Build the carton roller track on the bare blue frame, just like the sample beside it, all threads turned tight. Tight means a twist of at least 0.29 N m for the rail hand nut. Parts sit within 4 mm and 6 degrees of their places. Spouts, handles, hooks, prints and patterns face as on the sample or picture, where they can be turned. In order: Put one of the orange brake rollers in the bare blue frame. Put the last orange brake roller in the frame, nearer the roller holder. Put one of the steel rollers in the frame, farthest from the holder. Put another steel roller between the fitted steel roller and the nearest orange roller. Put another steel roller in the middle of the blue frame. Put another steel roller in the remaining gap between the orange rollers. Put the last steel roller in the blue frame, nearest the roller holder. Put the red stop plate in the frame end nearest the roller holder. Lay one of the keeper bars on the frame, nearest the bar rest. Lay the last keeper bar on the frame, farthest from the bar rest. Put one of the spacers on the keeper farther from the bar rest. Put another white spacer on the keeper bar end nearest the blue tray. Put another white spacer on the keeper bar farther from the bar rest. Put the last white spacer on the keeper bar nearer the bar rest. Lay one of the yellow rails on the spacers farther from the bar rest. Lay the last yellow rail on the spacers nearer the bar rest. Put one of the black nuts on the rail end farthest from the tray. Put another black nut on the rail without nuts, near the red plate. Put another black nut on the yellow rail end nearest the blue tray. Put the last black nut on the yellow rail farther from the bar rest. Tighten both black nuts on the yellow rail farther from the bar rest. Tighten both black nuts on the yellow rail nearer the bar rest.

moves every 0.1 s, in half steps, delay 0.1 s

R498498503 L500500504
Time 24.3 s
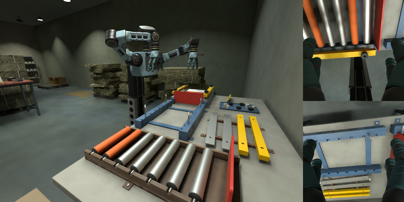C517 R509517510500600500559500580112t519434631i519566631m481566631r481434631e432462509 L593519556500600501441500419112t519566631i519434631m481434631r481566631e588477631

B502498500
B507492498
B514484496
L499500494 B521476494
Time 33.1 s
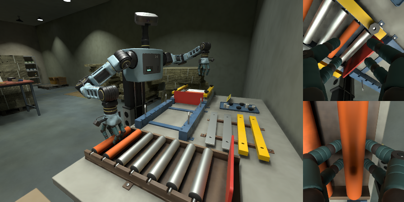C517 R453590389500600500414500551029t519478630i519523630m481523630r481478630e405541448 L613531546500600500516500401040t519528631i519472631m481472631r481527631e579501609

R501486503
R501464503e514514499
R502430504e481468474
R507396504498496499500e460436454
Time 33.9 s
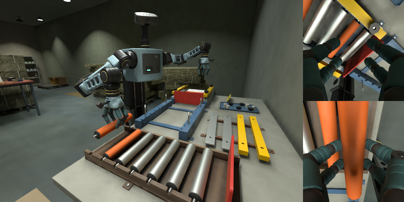C517 R461567392500600499410500543029t519478630i519523630m481523630r481478630e404533438 L613531546500600500516500401040t519528631i519472631m481472631r481527631e579501609

R626448551501458498500 L501500503
R629464558501454498500
R613478557501458498500
R589488554501466498500e541386426
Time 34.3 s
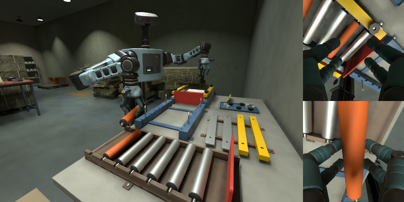C517 R482560400500600499402500519029t519478630i519523630m481523630r481478630e410517421 L614531546500600500516500401040t519528631i519472631m481472631r481527631e579501609

R566494545503474499500e542452451
R559496541501476498500e557536469
R576498552502470497500
R597498567501460498500
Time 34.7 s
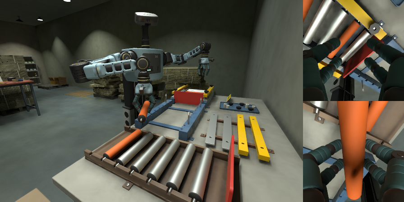C517 R494560408500600500400500504029t519478630i519523630m481523630r481478630e419517414 L613531546500600500516500401040t519528631i519472631m481472631r481527631e578501609

R613496584501454498500
R616494595498450499500
R610494603499450497500 L501500503500500500500
R602494605499450497500e635528494 L498500503
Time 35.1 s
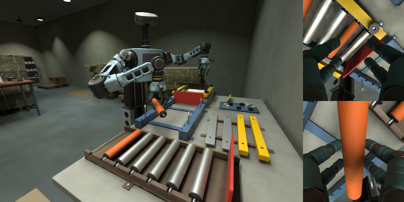C517 R510560420500600500402500480029t519478630i519523630m481523630r481478630e436531412 L614531545500600500516500401040t519528631i519472631m481472631r481527631e578501609

R595496610501450498500e630508498
R589498611501450498500e627498503
R583502617501450498500e625496514
R581506620501452498500e622486516
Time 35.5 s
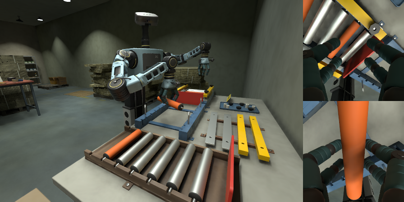C517 R527560438500600499412499453029t519478630i519523630m481523630r481478630e459534411 L614531546500600500516500401040t519528631i519472631m481472631r481527631e578501609

R573510625502452497500e614468516
R568516626504454498500e610452516
R559528625504456498500e606444523
R553540624503458499500e602442530
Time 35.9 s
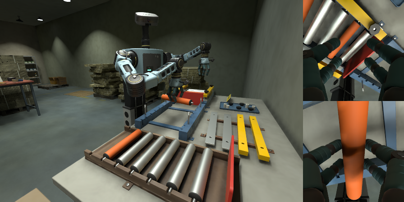C517 R541563462500600499431499428029t519478630i519523630m481523630r481478630e484528415 L614532546500600500516500401040t519528631i519472631m481472631r481527631e578501609

R545560614503462499500e589458538
R534576601504466498500e571486546
R522578572504476498500e543512541
R511570544
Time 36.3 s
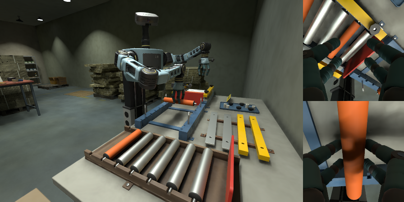C517 R547573478499600499446499416029t519478630i519523630m481523630r481478630e495523421 L614532546500600500516500401040t519528631i519472631m481472631r481527631e578501609

R502546520
R499524506
hold
hold
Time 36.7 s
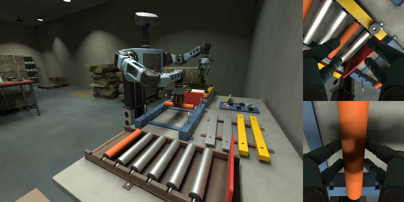C517 R548580481500600500449500414029t519478630i519523630m481523630r481478630e498526424 L614531546500600500516500401040t519528631i519472631m481472631r481527631e579501609

hold
hold
R497498501500500500500t500527488i500457473m500457473
hold
R496506500
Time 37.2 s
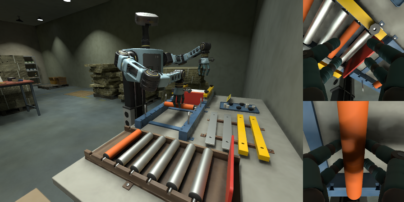C517 R549581482500600500449500414029t519478630i519523630m481523630r481478630e497526424 L614532546500600500516500401040t519528631i519472631m481472631r481527631e578501609

R496516500501500503500
R496522500
R497524501
R497522501
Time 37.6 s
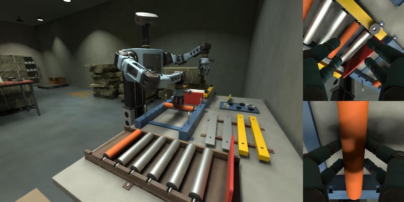C517 R548584482499600500449500414029t519478630i519523630m481523630r481478630e497527425 L614532546500600500516500401040t519528631i519472631m481472631r481527631e578501609

R497520501t500522491i500464480m500464480r500536480
R496514500t500509498i500485495m500485495r500515495
R497510501t500499500i500501500m500501500r500499500
Rt500497500i500503500m500503500r500497500
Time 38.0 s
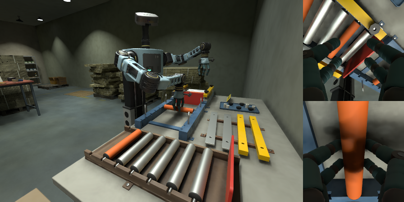C517 R548587482499600500449500414031t519477630i519524630m481524630r481477630e497529425 L614532546500600500516500401040t519528631i519472631m481472631r481527631e578501609

Rt500496500i500504500m500504500r500495500
Rt500494500i500506500m500506500r500494500
Rt500495501
Ri500503501
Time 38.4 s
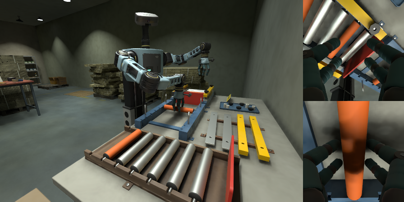C517 R548587482499600500449500414042t519471630i519529630m481529630r481471630e497529425 L614532546500600500516500401040t519528631i519472631m481472631r481527631e579501609

Rr500498501
Rm500501501
R496498500
R494498499
hold
R496498500
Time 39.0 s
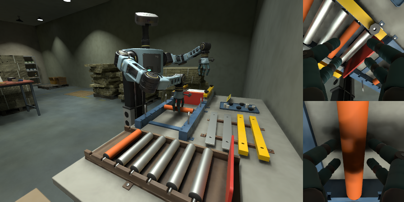C517 R548587481499600500449500414045t519469631i519531631m481531631r481469631e497529425 L614532546500600500516500401040t519528631i519472631m481472631r481527631e579501609

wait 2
R497482501
R495464497
R485438486500506500500
R472422469500514500500
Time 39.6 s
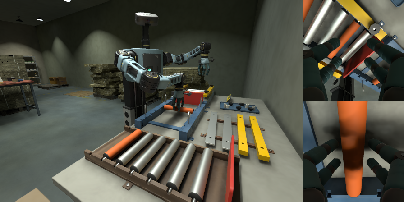C517 R548584481499600500449500414045t519469631i519531631m481531631r481469631e497527424 L614532546500600500516500401040t519528631i519472631m481472631r481527631e579501609

R452426445500524500500
R433440421500534500500
R420460404500542500500
R414474396500546500500
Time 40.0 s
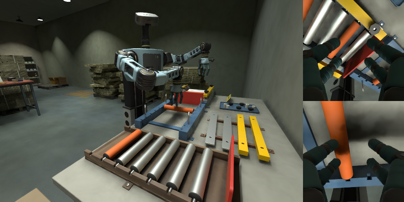C517 R542573474500600501439500421045t519469631i519531631m481531631r481469631e490524417 L614532546500600500516500401040t519528631i519472631m481472631r481527631e579501609

R412486394499548502500
R412492394499548502500
R413496397499548502500
R413498397499548502500
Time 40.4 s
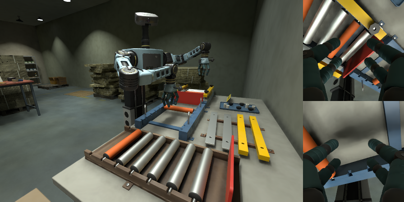C517 R527570454500600501418501442045t519469631i519531631m481531631r481469631e464520405 L614532546500600500516500401040t519528631i519472631m481472631r481527631e578501609

R412500394499548502500
R411500393499548502500
R411500393499546502500
R411500396499546502500
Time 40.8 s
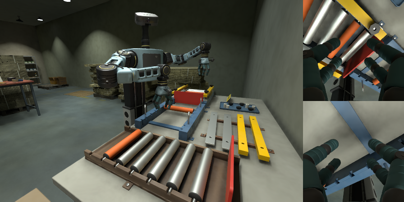C517 R513570437501600501406501467045t519469631i519531631m481531631r481469631e440514405 L614532546500600500516500401040t519528631i519472631m481472631r481527631e578501609

R414500396499546502500
R413500397499548502500
R414500396497548501500
R413502397497548501500
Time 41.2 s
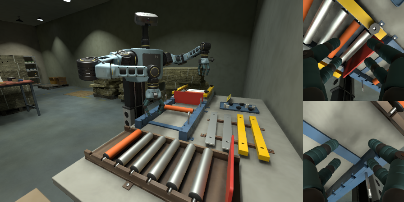C517 R498570419500600501400500493045t519469631i519531631m481531631r481469631e421506410 L614531546500600500516500401040t519528631i519472631m481472631r481527631e579501609

R414504396499546502500
R414504396499546502500
R414508396499546502500
R415512398497546501500
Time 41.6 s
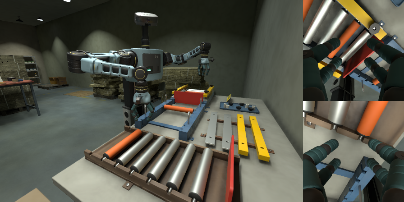C517 R485571401500600501402500520045t519469631i519531631m481531631r481469631e410499417 L613531546500600500516500401040t519528631i519472631m481472631r481527631e579501609

R416520399497546501500
R421528407497542501500
R439536427499534502500
R459538452499522502500
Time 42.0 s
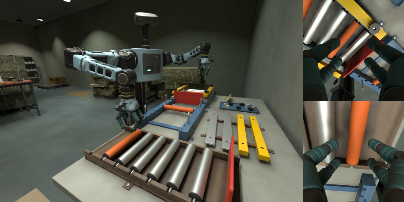C517 R473574387500600501409500542045t519469631i519531631m481531631r481469631e407497420 L613531546500600500516500401040t519528631i519472631m481472631r481527631e579501609

R479530477499512502500
R489516491
hold
hold
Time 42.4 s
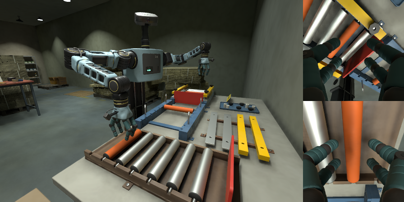C517 R467579380500600501414499551045t519469631i519531631m481531631r481469631e408497419 L613531545500600500516500401040t519528631i519472631m481472631r481527631e579501609

hold
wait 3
R502500504
hold
hold
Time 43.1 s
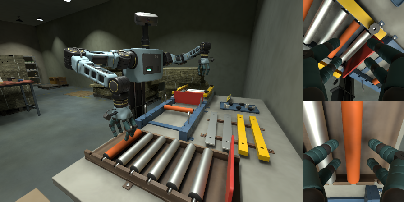C517 R468579380499600500414499551045t519469631i519531631m481531631r481469631e408497419 L613531546500600500516500401040t519528631i519472631m481472631r481527631e579501609

hold
R499498502
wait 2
R499514502
R499528502498500499500
R499542502
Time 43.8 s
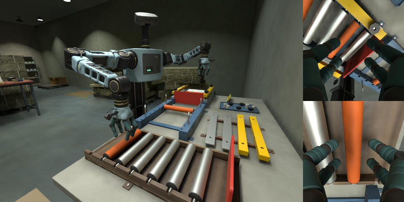C517 R468580380499600500414499551045t519469631i519531631m481531631r481469631e408498419 L613531546500600500516500401040t519528631i519472631m481472631r481527631e579501609

R499546502
R499542502
R499534502t500506500i500494500m500494500r500506500
R499520502t500503500i500495499m500495499r500505499
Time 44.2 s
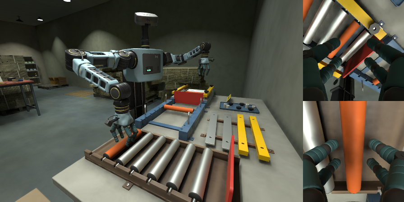C517 R468587380500600500414500551045t519469631i519530631m481531631r481469631e410500418 L613531546500600500516500401040t519528631i519472631m481472631r481527631e579501609

R499512502t500513497i500479494m500479494r500521494
R499504502t500505500i500495500m500495500r500505500
Rt500500501i500500501m500500501r500500501
Rt500512497i500481494m500481494r500519494
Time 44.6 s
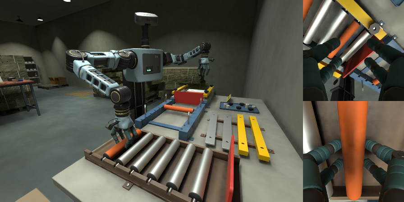C517 R468589380500600500414500551032t519476631i519524631m481524631r481476631e410500417 L613531546500600500516500401040t519528631i519472631m481472631r481527631e579501609

Rt500524490i500463482m500464482r500537482
Rt500530484i500455472m500456472r500545472
Rt500529486i500457473m500457474r500543474
Rt500528487
Ri500456472m500457473r500542474
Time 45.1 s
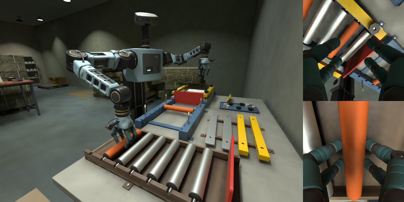C517 R468589380500600500414500551029t519478630i519523631m481523630r481478630e410500417 L613531546500600500516500401040t519528631i519472631m481472631r481527631e579501609

R496500502
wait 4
R499482502
R499462502
R499426502
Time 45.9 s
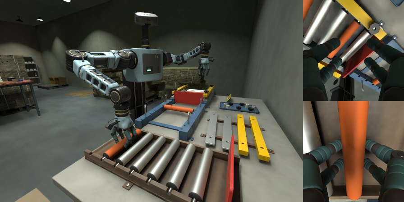C517 R468588380500600500414500551029t519478630i519523631m481523630r481478630e409499418 L613531545500600500516500401040t519528631i519472631m481472631r481527631e579501609

R503396507500496500500
R513374517500488500500
R526370530500478500500
R541388544500468500500
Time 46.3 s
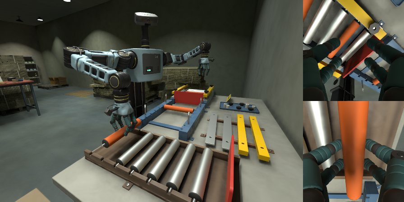C517 R469572382500600499412500548029t519478630i519523631m481523630r481478630e407496420 L613531546500600500516500401040t519528631i519472631m481472631r481527631e579501609

R553412556500458500500
R557438563502452501500
R560456567502450501500
R560472567503450499500
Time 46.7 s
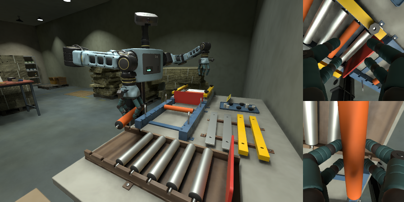C517 R477558391500600499404500527029t519478630i519523631m481523630r481478630e407495421 L613531546500600500516500401040t519528631i519472631m481472631r481527631e579501609

R561482568501450498500
R560490567501450498500
R560494567500452500500
R561496565500452500500e551528463
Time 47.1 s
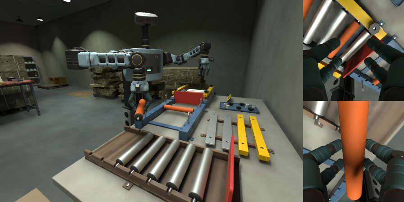C517 R489555403500600500400500494029t519478630i519523631m481523630r481478630e413499415 L613531546500600500516500401040t519528631i519472631m481472631r481527631e579501609

R561498565500452500500e554524462
R560498567501450498500
R560498567501450498500
R560498567501450498500
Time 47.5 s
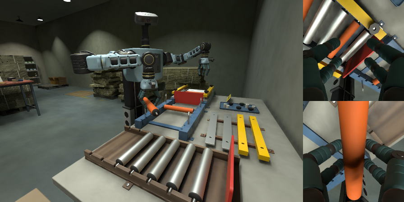C517 R499555414500600500406500467029t519478630i519523631m481523630r481478630e423504409 L614532546500600500516500401040t519528631i519472631m481472631r481527631e578501609

R560498567500452500500
R560502567500452500500
R558504566500452500500
R558510566501450498500
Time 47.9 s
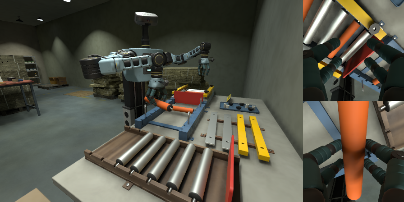C517 R509556425500600499419499442029t519478630i519523631m481523630r481478630e436509404 L614531546500600500516500401040t519528631i519472631m481472631r481527631e578501609

R558518566501450498500
R558534566501450498500
R557554563501454498500
R546580552501462498500
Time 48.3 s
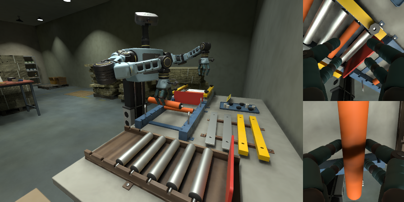C517 R520561436500600500439500421029t519478630i519523631m481523630r481478630e451515403 L614532546500600500516500401040t519528631i519472631m481472631r481527631e578501609

R531602538501474498500
R515598521501484498500
R503580511
R496550502
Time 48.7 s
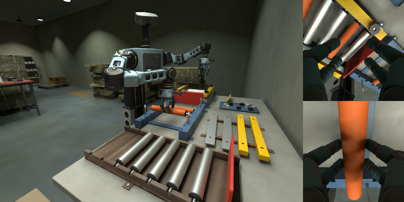C517 R524577441500600500449500414029t519478630i519523631m481523630r481478630e456522405 L614532546500600500516500401040t519528631i519472631m481472631r481527631e578501609

hold
hold
hold
hold
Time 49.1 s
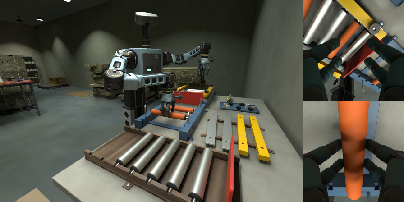C517 R524580440500600500449500414029t519478630i519523631m481523630r481478630e455523406 L614532546500600500516500401040t519528631i519472631m481472631r481527631e578501609

R500508500
R500518500
R499524502499500502500e506506501
R497522501e506504501
R497520501t500527488i500456471m500456472r500543473e504502500
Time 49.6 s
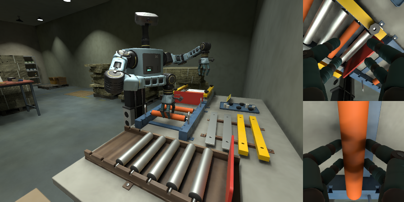C517 R524583440500600500449500414029t519478630i519523631m481523630r481478630e456524406 L614532546500600500516500401040t519528631i519472631m481472631r481527631e578501609

R497520501t500521492i500464481m500465482r500534483
R497514501t500507498i500487496m500487496r500513496
R497508501t500499500i500501500m500501500r500499500
Rt500497500i500503500m500503500r500497500
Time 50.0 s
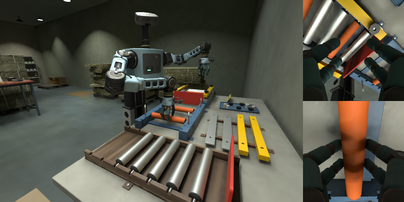C517 R524587440499600500449500414030t519477630i519523631m481524631r481477630e456525406 L614532546500600500516500401040t519528631i519472631m481472631r481527631e578501609

Rt500496500i500505500m500505500r500495500
Rt500493500i500506500m500506500r500493500
Rt500495501
hold
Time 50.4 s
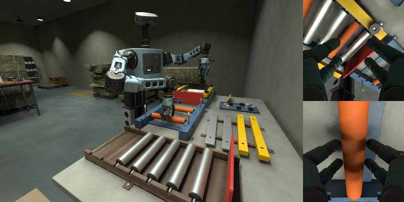C517 R524587441500600500449500414039t519472630i519528631m481528631r481472631e456525406 L614532546500600500516500401040t519528631i519472631m481472631r481527631e578501609

R497500501
R496490500500502500500
R497474498
R490452487501510498500
